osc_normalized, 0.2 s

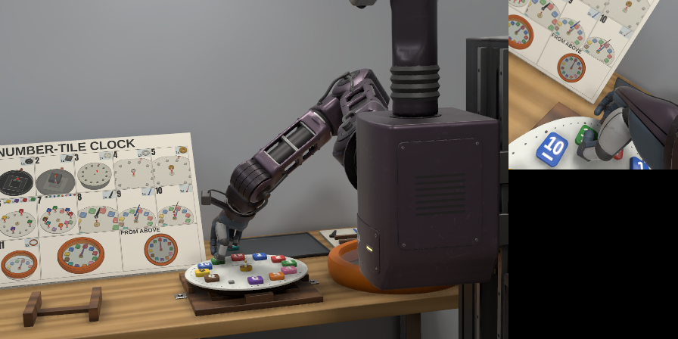R 297 -508 820, 26 4 -97, 12 -99 -1, 17, tips 15 19 88, 14 61 91, 6 36 62, -9 34 55, -18 33 50. Base. Camera 391 1105 1276, -11 -98 -17, -99 12 -4

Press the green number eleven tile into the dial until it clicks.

[-0.031, -0.033, 0.117, 0.004, 0.019, 0.010, 0.51, -0.006, -0.003, 0.009, 0.000, 0.000, 0.000, 0.000, 0.000, 0.000, 0.000, 0.000, 0.000, 0.000, 0.000, 0.000, 0.000, 0.000, 0.000]
